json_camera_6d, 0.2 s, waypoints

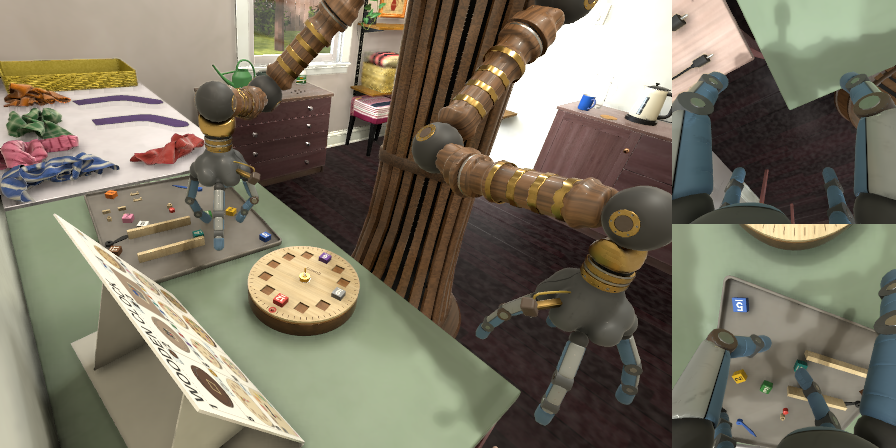R -280 -19 943, -10 84 54, -98 1 -21, 57, tips 0 -38 179, 146 0 157, 0 38 179, -146 0 158. L 357 228 633, -10 83 54, -86 -35 37, 195, tips 0 110 179, 110 0 179, 0 -110 179, -110 0 179. Base. Camera 603, 10 -83 -54
{"right": {"position": [-0.280, -0.019, 0.943], "rotation": [0.183, 0.545, -0.818, -0.978, 0.013, -0.210], "gripper": 0.057, "thumb": [0.000, -0.038, 0.179], "index": [0.146, 0.000, 0.157], "middle": [0.000, 0.038, 0.179], "ring": [-0.146, 0.000, 0.158]}, "left": {"position": [0.357, 0.228, 0.633], "rotation": [-0.496, 0.431, -0.754, -0.862, -0.346, 0.369], "gripper": 0.195, "thumb": [0.000, 0.110, 0.179], "index": [0.110, 0.000, 0.179], "middle": [0.000, -0.110, 0.179], "ring": [-0.110, 0.000, 0.179]}, "base": [0.000, 0.000, 0.000]}

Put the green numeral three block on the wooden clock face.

{"right": {"position": [-0.319, -0.045, 0.989], "rotation": [0.324, 0.546, -0.772, -0.941, 0.099, -0.324], "gripper": 0.057, "thumb": [0.000, -0.038, 0.179], "index": [0.145, 0.000, 0.158], "middle": [0.000, 0.038, 0.178], "ring": [-0.145, 0.000, 0.158]}, "left": {"position": [0.357, 0.228, 0.633], "rotation": [-0.496, 0.430, -0.754, -0.863, -0.346, 0.370], "gripper": 0.195, "thumb": [0.000, 0.110, 0.179], "index": [0.110, 0.000, 0.179], "middle": [0.000, -0.110, 0.179], "ring": [-0.110, 0.000, 0.179]}, "base": [0.000, 0.000, 0.000]}
